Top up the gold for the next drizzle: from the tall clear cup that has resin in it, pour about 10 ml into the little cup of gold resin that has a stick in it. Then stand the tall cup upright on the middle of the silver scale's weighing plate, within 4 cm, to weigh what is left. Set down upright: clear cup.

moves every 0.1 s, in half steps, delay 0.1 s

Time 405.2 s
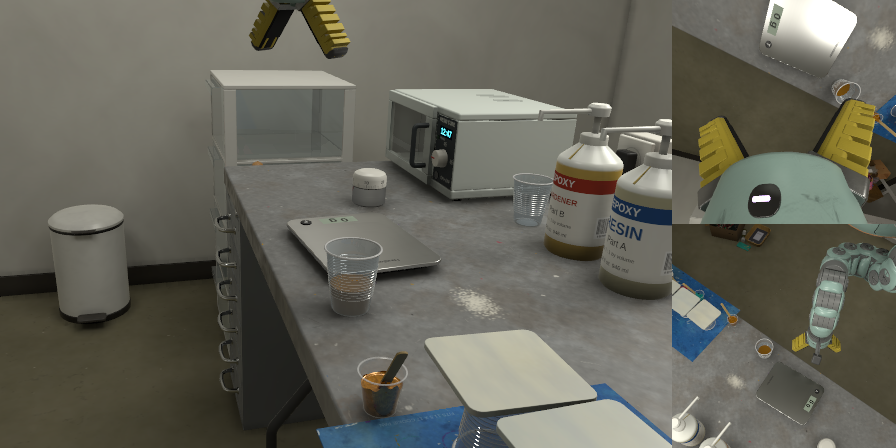C520 R489517459502600503579500439087e456467432

hold
R501506496504502499500
R501512490509506496500
R500520484513512491500e460528493
R502526478518516486500e446538493
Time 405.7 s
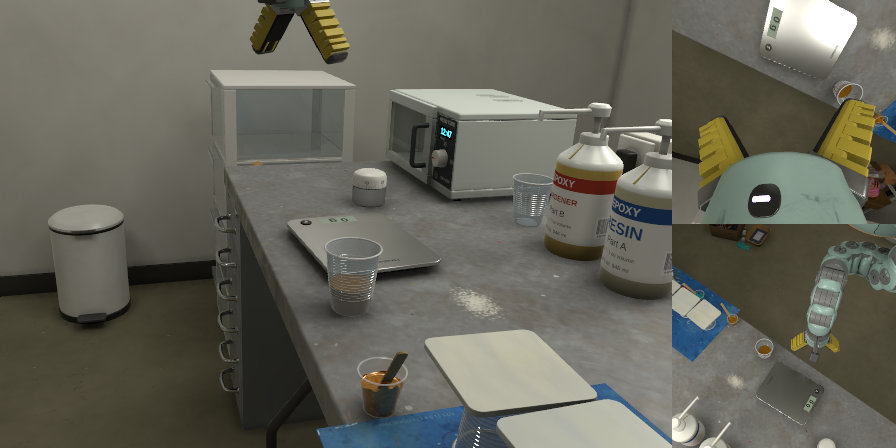C520 R489519458504600508577502436087e454468431

R499530473521516483500e433540496
R495532467520518481500e425540502
R491532466519520476500e418540510
R484530469518520474500e416538520
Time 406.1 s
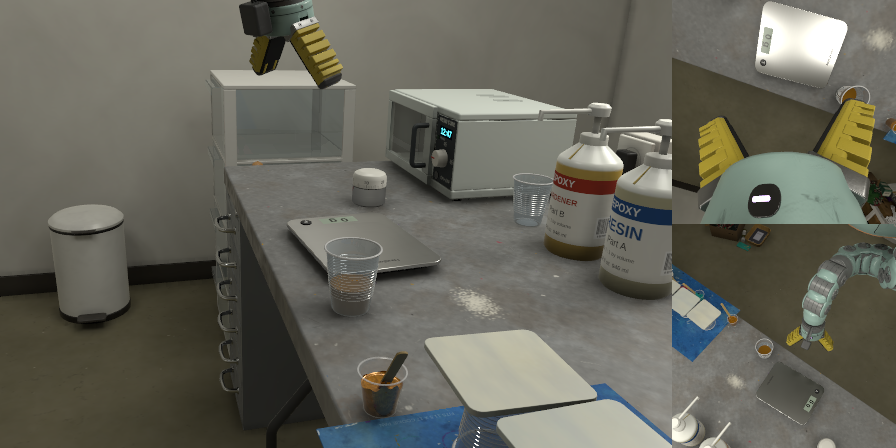C520 R489526452519596521568502427087e441476431

R481526472516520473500e419536531
R479524478514518473500e423530537
R479520480512518472500e430526543
R478516483512520470500e435524546
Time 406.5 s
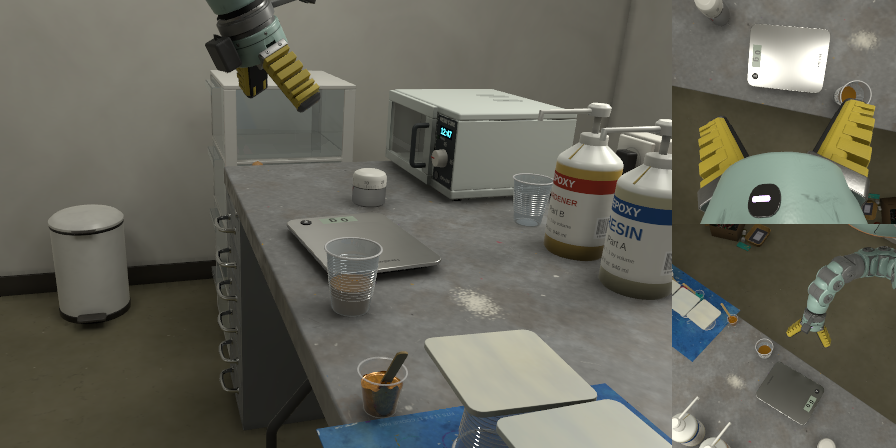C520 R485531446541587527557498418087e424484437

R479512486511520470500e442518546
R480508488508520471500e450516546
R484502489508522471500e459518549
R486498490508522473500e465512544
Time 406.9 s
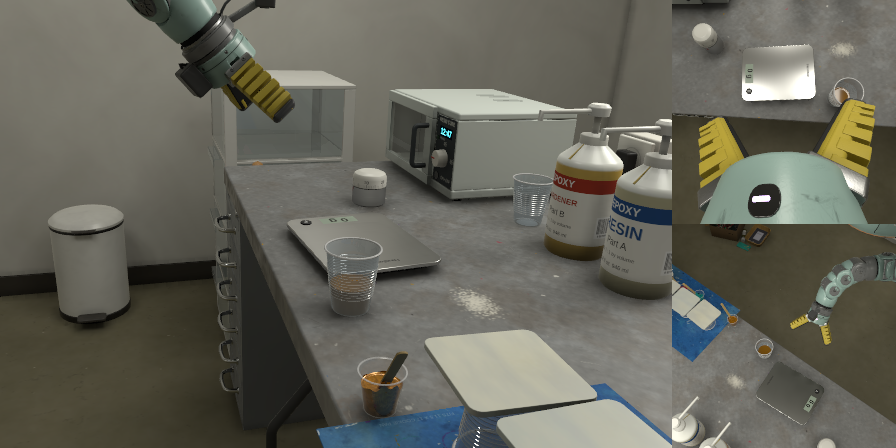C520 R480533443563573525543493410087e412488447

R489496489508522473500e469508537
R491492487506524472500e474508534
R495490482505526474500e478506533
R499488483505526476500e483506531
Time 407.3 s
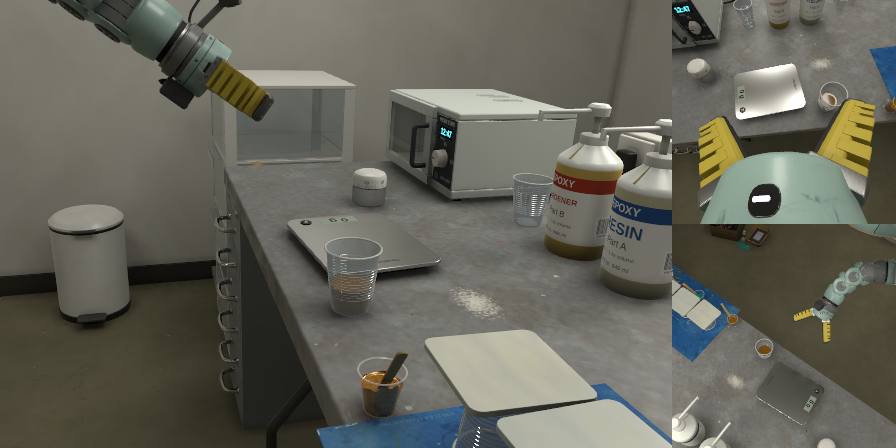C520 R478532440580558515525491404087e405491456

R502486480505528476500e488510528
R504486478504528478500e492510527
R507486475503530482500e495508524
R509488474502532484500e497508520
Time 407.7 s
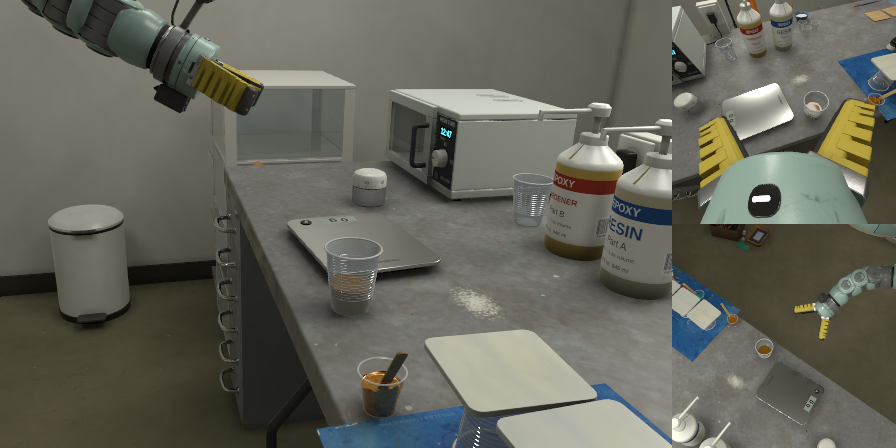C520 R478529435590543499503491400087e402492462

R510490472504534487500e500508516
R511494470503536490500e503508513
R514498471501536496500e505506505
R515500475502534501500
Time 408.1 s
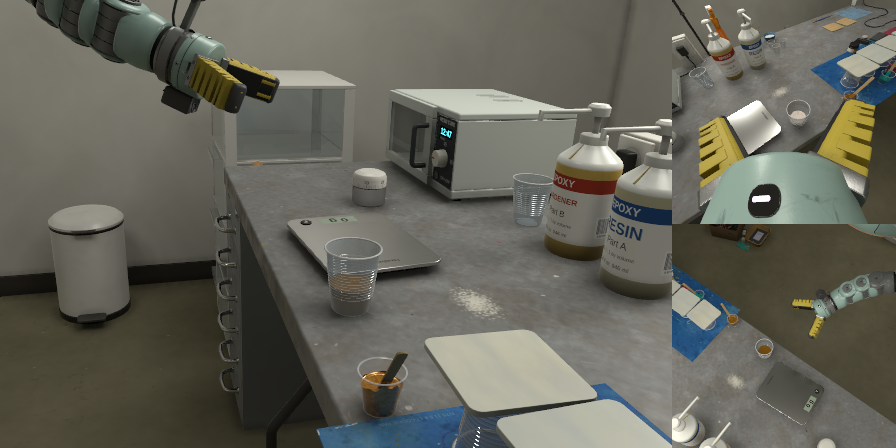C520 R480527429590536476477494403087e402494465

R514498479503530503500
R513498485503524503500
R516496488503520503500
R516500494503520505500
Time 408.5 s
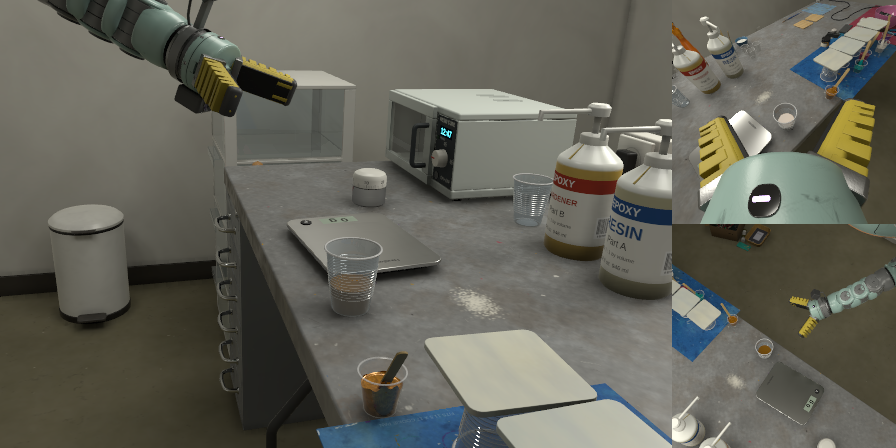C520 R483527424583538460458497409087e402491455

R521502498507522510500
R525504499512524518500e558486462
R534502505515524521500e567488475
R538500513518520524500e571492484
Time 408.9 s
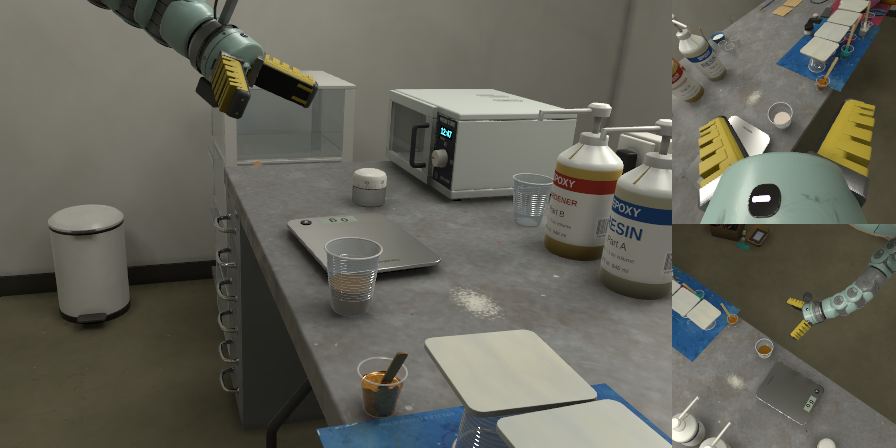C520 R487528423571549450444498417087e411486444

R538496513518516524500e565490489
R536490514519510520500e558498493
R526490509516506517500e544504498
R523490508511504511500e534502499
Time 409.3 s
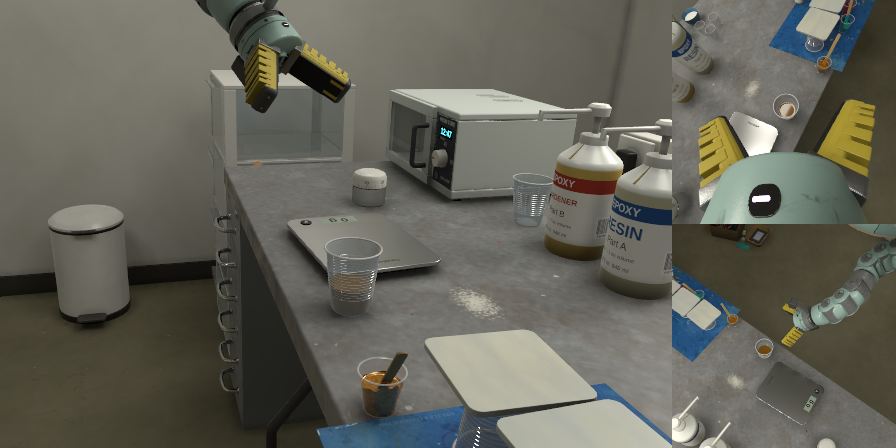C520 R495527426557566452436499423087e424485441

R513494506507502506500e521500498
Re509500498
hold
hold
hold
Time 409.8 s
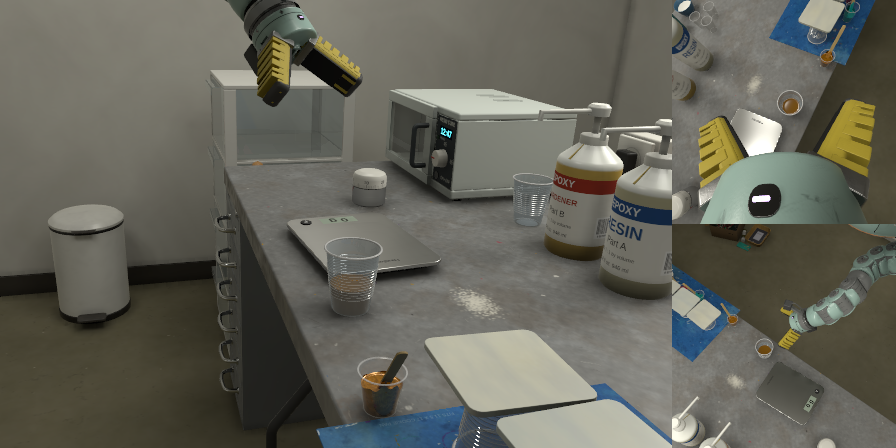C520 R497526427554571454435500424087e429485441

R500504500
R500514500e500516500
R502528501e500530500
R500540500e502542501
R500548500e502544501
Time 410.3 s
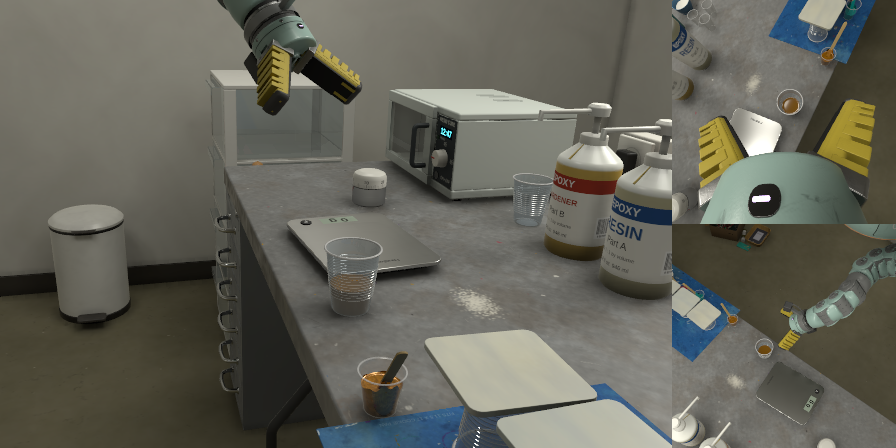C520 R497529427554570454435500424087e429488441

R500548500e502542499
R502542501e502540499
R502540501e500540500
R500538500e500540500
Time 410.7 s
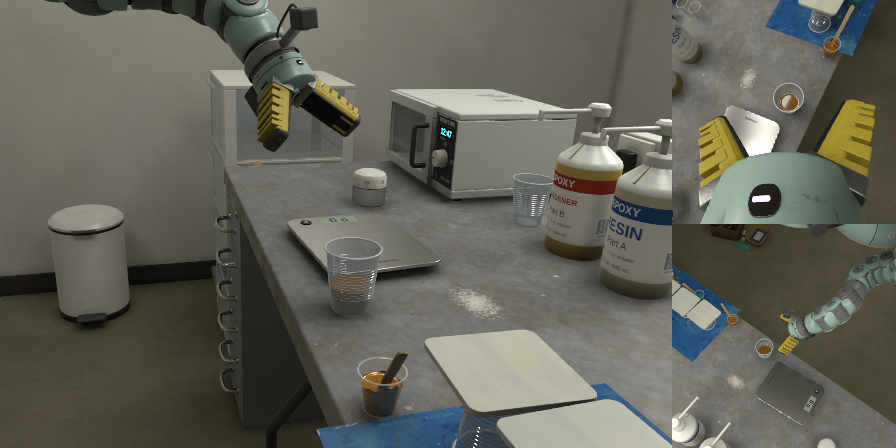C520 R497539427554570454435500424087e429497441

R500538500e500540500
R500538500e500540500
R499540502e500540500
R499542502e500542500
